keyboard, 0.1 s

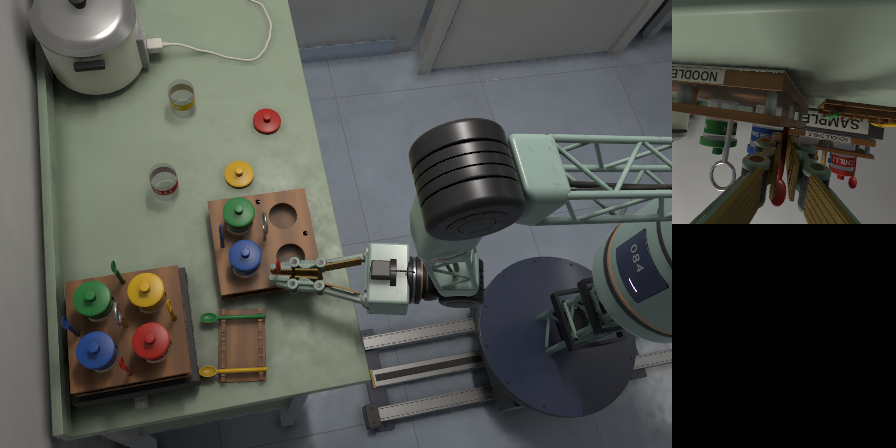R 35 1192 393, -99 16 6, -6 0 -100, 7. Camera 1267, 11 92 39, 99 -12 0

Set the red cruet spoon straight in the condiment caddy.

> a1 r1 l1 x1
